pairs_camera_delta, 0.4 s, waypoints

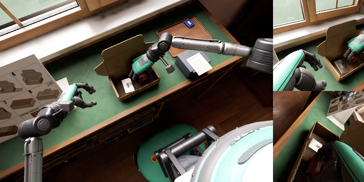R 26 -68 732, 6 36 93, -94 32 -7, 47, tips 15 15 124, 23 77 125, 6 77 125, -10 43 56, -22 42 51. L -169 23 569, 55 15 82, 29 89 -35, 33, tips 15 -22 124, 24 -71 125, 6 -71 125, -10 -40 66, -21 -40 59. Base. Camera 1476, -5 -36 -93

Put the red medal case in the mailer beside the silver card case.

R: position x=+1 y=+7 z=+18 rotation rx=+0.2 ry=+0.0 rz=+0.2 grip=-15 thumb thumb_x=+1 thumb_y=+18 thumb_z=-3 index index_x=-1 index_y=-9 index_z=-1 middle middle_x=+0 middle_y=-9 middle_z=-2 ring ring_x=+0 ring_y=-1 ring_z=+0 little little_x=+0 little_y=+0 little_z=+0 | L: position x=+0 y=+0 z=+0 grip=-1 thumb thumb_x=+0 thumb_y=+0 thumb_z=+0 index index_x=+0 index_y=+0 index_z=+0 middle middle_x=+0 middle_y=+0 middle_z=+0 ring ring_x=+0 ring_y=+0 ring_z=+0 little little_x=+0 little_y=+0 little_z=+0 | base forward=+0 left=+0 turn_left=+0.0
